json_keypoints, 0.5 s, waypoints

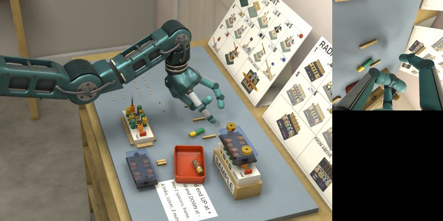R 667 -272 910, 27 -64 -72, 29 -66 69, 56, tips 0 29 106, 35 20 153, -35 20 153. Base. Camera -174 -954 1737, 56 57 -61, 72 -69 2
{"arm": {"points": [634.3, -195.1, 996.5, 656.1, -246.3, 883.6, 678.5, -296.7, 936.7], "thumb": [0.0, 29.5, 106.5], "index": [34.6, 20.0, 152.6], "middle": [-34.9, 20.1, 152.5]}, "base": [0.0, 0.0, 0.000]}

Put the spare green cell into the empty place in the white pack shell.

{"arm": {"points": [637.7, -186.0, 991.4, 633.4, -212.7, 868.4, 623.0, -278.4, 907.0], "thumb": [0.0, 29.3, 107.0], "index": [35.0, 19.9, 152.7], "middle": [-35.3, 20.0, 152.6]}}
